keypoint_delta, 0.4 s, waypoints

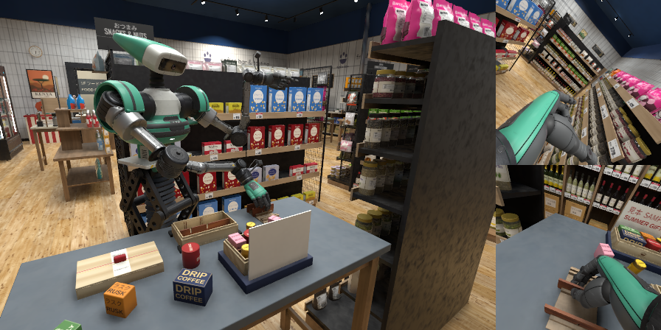R 89 480 1058, 34 93 15, 50 -5 -87, 0, tips 15 39 124, 24 54 126, 6 54 125, -10 40 64, -21 39 58. L 220 -87 1305, 88 13 -46, -45 -5 -89, 72, tips 15 12 123, 15 -106 124, 6 -43 74, -10 -40 66, -21 -39 60. Base. Camera 518, 0 26 97, 100 -1 0

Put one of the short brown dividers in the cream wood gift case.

R500486500t501514495i499493497m500493496r500500496l501501496 L500500500502500504498500496t500500500i500500500m500500500r500500500l500500500 B500500500
